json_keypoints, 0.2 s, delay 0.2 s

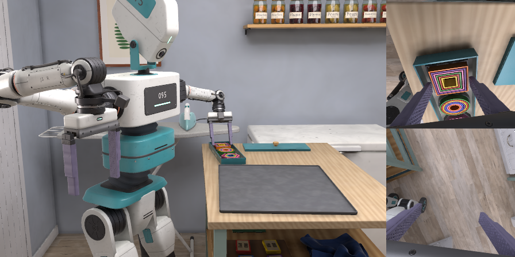R 308 -522 1096, 0 0 -100, 0 -100 0, 128. L 62 668 896, 28 -36 -89, 79 61 1, 82. Base. Camera 975 -1213 1418, -49 85 -21, 87 50 -1
{"right": {"points": [307.6, -522.4, 1216.1, 307.5, -448.4, 1096.1, 307.6, -596.4, 1096.1]}, "left": {"points": [27.7, 710.6, 1003.3, 101.9, 699.4, 896.7, 21.1, 636.6, 896.1]}, "base": [0.0, 0.0, 0.000]}

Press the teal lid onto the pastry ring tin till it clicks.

{"left": {"points": [36.6, 717.1, 1031.5, 111.3, 709.1, 924.9, 33.3, 642.8, 924.3]}, "base": [-0.3, 0.0, 0.000]}
